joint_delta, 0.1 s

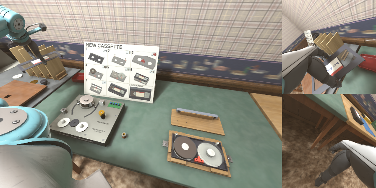R joints -34 40 29 144 40 -72 18, 302 -366 685, -21 0 -98, 98 0 -21, 96, tips 15 -12 123, 21 106 124, 4 106 125. L joints 87 118 -65 78 68 -74 63, 241 821 953, 12 3 -99, 11 -99 -2, 83, tips 15 3 125, 21 -95 126, 4 -96 125. Torso joints 150. Base. Head 44 41. Camera 202 59 1208, 54 52 -66, 70 -72 0

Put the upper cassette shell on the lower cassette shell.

R499499505504503499499500 L500503503501502500499485t500493501i500504501m500503500 T495 B500500500 E499500
